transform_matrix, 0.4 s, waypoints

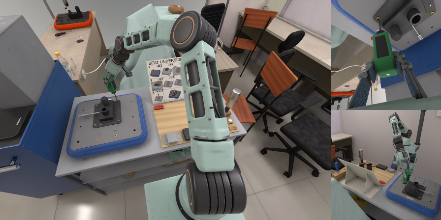R 683 290 257, 29 51 -81, -87 49 -1, 41. Base. Camera -8 117 773, 61 -14 -78, -23 -97 0
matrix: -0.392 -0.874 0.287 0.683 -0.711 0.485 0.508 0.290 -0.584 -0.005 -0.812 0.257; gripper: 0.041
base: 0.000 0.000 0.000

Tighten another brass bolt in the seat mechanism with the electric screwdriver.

matrix: -0.371 -0.889 0.269 0.683 -0.729 0.458 0.509 0.290 -0.576 -0.007 -0.817 0.260; gripper: 0.032
